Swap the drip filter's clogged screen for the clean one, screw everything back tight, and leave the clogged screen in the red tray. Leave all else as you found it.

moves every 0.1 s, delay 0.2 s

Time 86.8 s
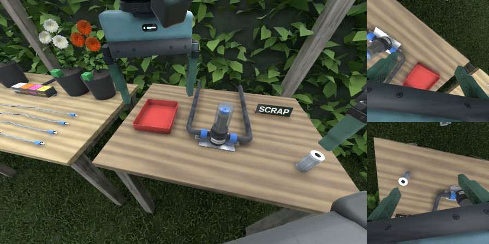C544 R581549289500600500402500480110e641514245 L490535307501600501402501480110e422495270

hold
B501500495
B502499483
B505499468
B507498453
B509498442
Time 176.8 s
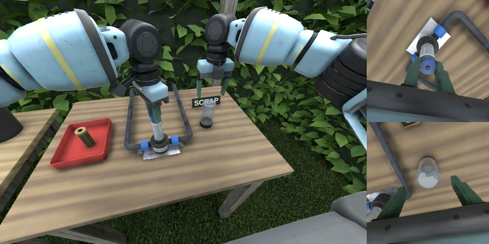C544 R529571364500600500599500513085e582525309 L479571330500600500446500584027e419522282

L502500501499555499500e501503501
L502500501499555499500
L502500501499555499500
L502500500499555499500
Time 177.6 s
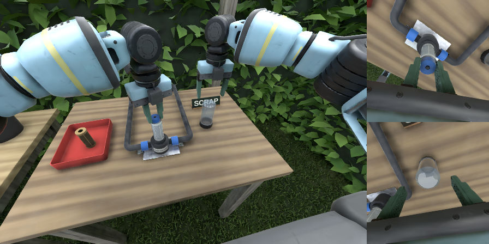C544 R529572364500600500599500513085e582525309 L479572330500600501589500545027e418527283

L501500500499555500500
L501500500499551500500
L500500500499532500500
hold
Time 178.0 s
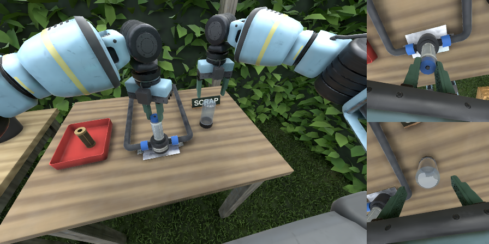C544 R529571364500600500599500513085e582525309 L479571330500600501593500464027e418528283

hold
hold
L500499500499500500515
hold
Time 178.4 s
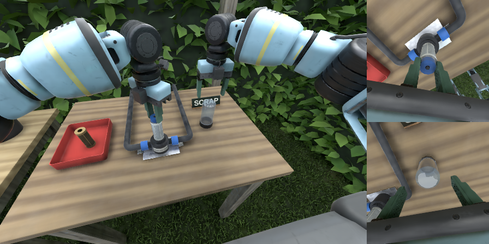C544 R529571364500600500599500513085e582525309 L479571330500600500579500439027e419529283

hold
L500500500500500500500
L500501500500489500500e499497499
L500501500500470500500
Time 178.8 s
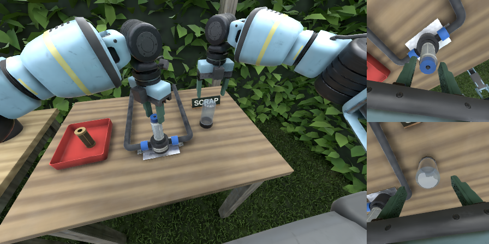C544 R529571364500600500599500513085e582525309 L479571330500600500579500439042e419529283

L500500500500457501500
L500500500500453501500e500495499
L500500500501452500500
L500499500501452500500
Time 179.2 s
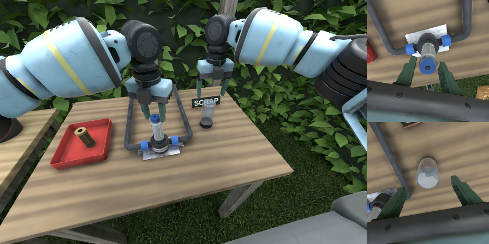C544 R529572364500600500599500513085e582525309 L479571330500600500598500482042e419529283

L500500500500452500500e500496500
L500500500500452500500
L500500500500452500500
Re500500500 L500501499500452501500e501495499
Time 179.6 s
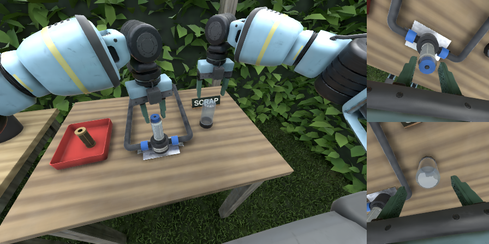C544 R529571364500600500599500513085e582525309 L479572331500600500585500553042e419527283

L500500500500452501500
L500499500500452500500
L500500500500452500500e501494499
L500500500500453500500
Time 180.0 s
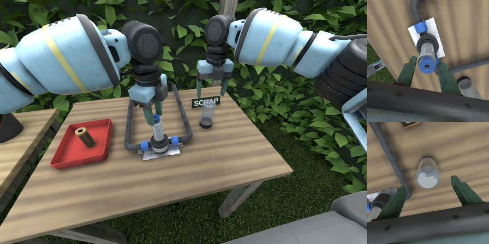C544 R529572364500600500599500513085e582525309 L479572331500600500528500596042e419525283

L500500500500463500500
L500500500500482500500
hold
hold
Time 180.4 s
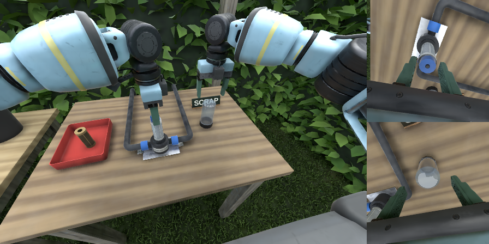C544 R529571364500600500599500513085e582525309 L479571330500600500468500595042e419523282

L500500500500500500460
L500500500500500500460
L500500500500500500466
hold
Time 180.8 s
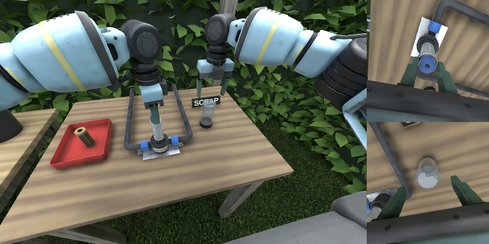C544 R529571364500600500599500513085e582525309 L479571330500600500468500595029e419523282

R500504500 L500500501500511500500
R500510500 L500500501500530500500e500501500
R500519500 L500500501500543500500
R500527500 L500500501500547500500
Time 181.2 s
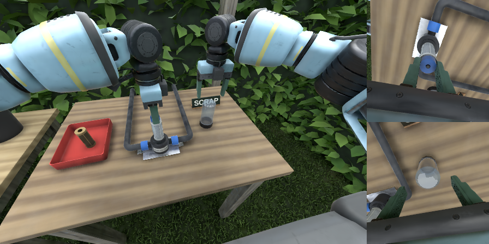C544 R529573364500600500599500513085e582526309 L479571330500600500488500599028e419524283

R500532500 L500500501500547500500e500504501
R500532500 L500500501500547499500
R500529500 L500500501500544499500
R500523500 L500500502500536500500e500500499
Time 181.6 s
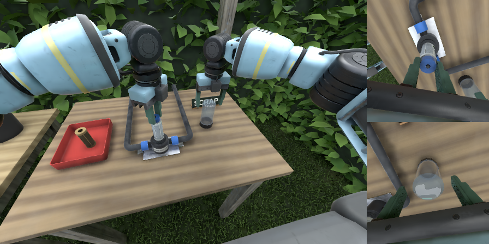C544 R529585364500600500599500513085e583530310 L479572330500600500547500588028e419525283

R500514500500500500460 L500500502500531500500
R501505501500500500460 L500500502500530500500
R500501501500500500460 L500500502500530500500
R500500501500500500460 L500500502500529500500
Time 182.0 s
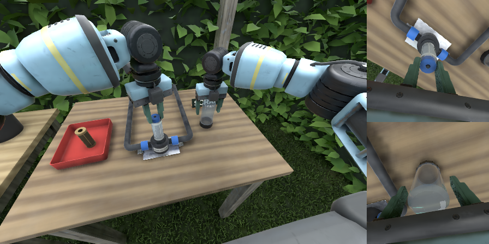C544 R529593364500600500599500513074e584535310 L479572330500600500585500552028e419526283

R500500500500500500490 L501500501500529500500
R500500500500500500490 L501500500500530500500e500500500
R500500500500500500490 L501500500500525500500
hold
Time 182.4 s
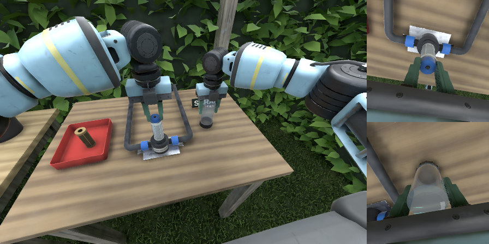C544 R529593364500600500599500513058e584535310 L479572330500600500599500513027e419528283

L501500500499505500500
hold
hold
hold
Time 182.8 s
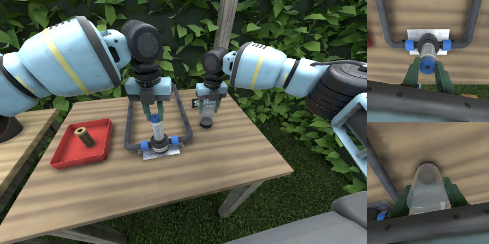C544 R529593364500600500599500513058e584535310 L479571330500600500600500497028e419528283

hold
L501500500500501500524
hold
hold
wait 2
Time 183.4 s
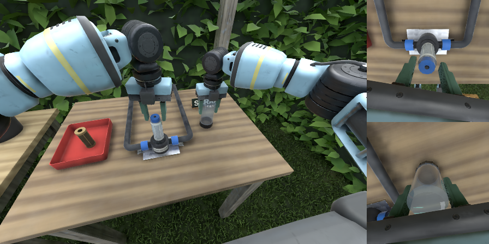C544 R529593364500600500599500513058e584535310 L479571330500600500600500496050e419528283

hold
R500496500500498500500e500493499 L499496500500499500500
R500488500500494500500e500492499 L499488500500496500500
R500475500500492500500e500487498 L500477500500494500500
R500463500500492500500 L500469499500494500500
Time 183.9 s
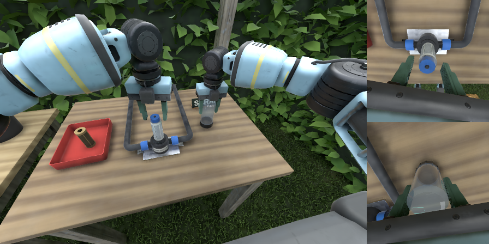C544 R529591364500600500599500515058e584534310 L479570330500600500600500497052e419527283

R500453500500492500500 L495468497501493500500
R500450500500492500500 L487474493500493500500
R499449500500492500500 L476483488500493500500
R496449498500491500500e488475496 L465492483500494500500e464493485
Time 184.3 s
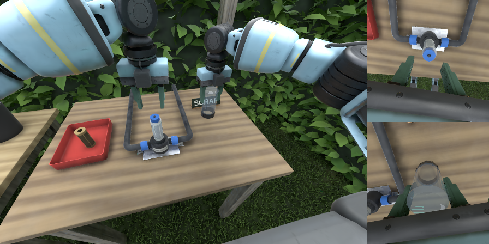C544 R529574364500600500596500528058e583527309 L477558330500600500600500508052e420521282

R490451494500491500500e485474495 L457497480500494500500e457488478
R484454489500492499500 L455498478500493500500e456491474
R476461483500492499500 L455498477500493500500e458498474
R468472478500492500500 L455499478499493500500e461501473
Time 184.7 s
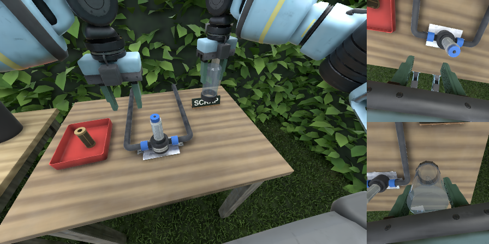C544 R526552362500600500592500540058e578517307 L461554322500600501598500517052e406517275

R462483475500492500500 L455499478499494500500
R459492472500491500500 L455498478499494500500
R458497471500491500500 L455498478500493500500
R458500471500492500500e477496498 L455498478500493500500
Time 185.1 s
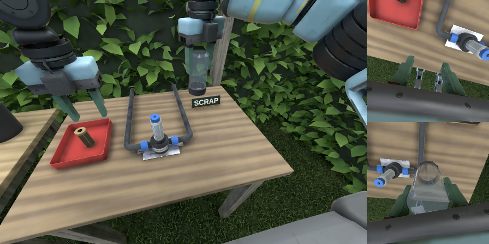C544 R512541352500600500586500551058e569510306 L441553312500600500596500527052e388517263

R458501471499492500500e475495496 L456498478499494500500
R458501471499492501500e473496496 L458498479499494500500
R461502473500492501500 L465499482500493501500
R467503477500491500500 L475499488500493501500
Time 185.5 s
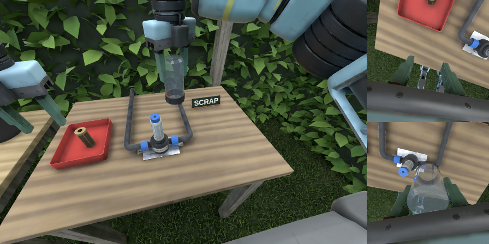C544 R493541340501600500578500562058e559508305 L422553303500600500593500537052e374521249

R477507484500491500500 L486499493500495500500e494498487
R488512492500492500500 L495500498e497498493
R495511497500494500500
hold
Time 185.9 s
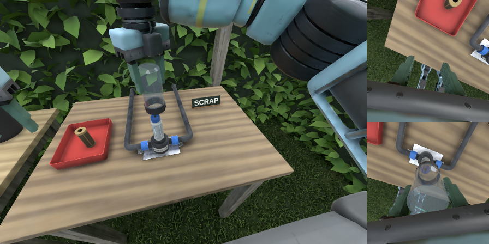C544 R479545331501600500568500573058e549509304 L412552298500600501589499545052e368522239

R500501500500499501500 L500500500
hold
hold
R500507499500497500500
